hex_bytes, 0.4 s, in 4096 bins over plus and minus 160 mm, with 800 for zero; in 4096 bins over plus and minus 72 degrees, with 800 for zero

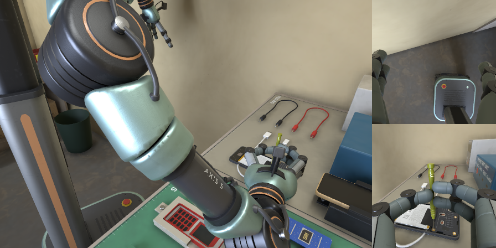R 199 318 430, 42 1 91, 91 -1 -42, 0, tips 0 -10 130, 12 6 131, -12 6 131. L -106 238 1104, 31 93 21, 55 0 -84, 126, tips 0 75 145, 12 -74 147, -12 -74 147. Base. Camera 398, 0 51 86, 100 0 0

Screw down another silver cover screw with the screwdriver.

7D37F47FD800800800FFF80080080080080C8178007F47F3800800800800800800000800800800800800800800800800800800800
